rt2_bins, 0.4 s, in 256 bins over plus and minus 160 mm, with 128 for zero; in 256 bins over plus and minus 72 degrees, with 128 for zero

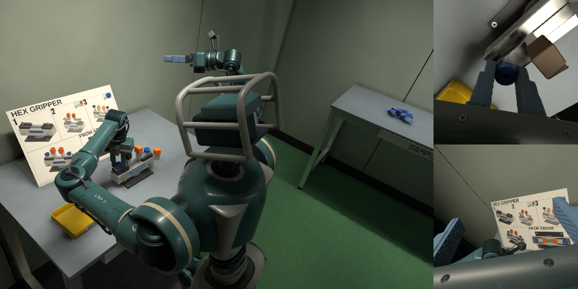R 438 -236 511, 88 44 -18, 37 -88 -31, 110. L 500 -33 105, 0 -1 -100, -83 -56 1, 25. Base. Camera -244 567 916, 39 -71 -58, -80 -57 16

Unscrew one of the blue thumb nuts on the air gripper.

0 128 128 128 128 128 128 0 128 128 128 128 128 220 208 128 128 128
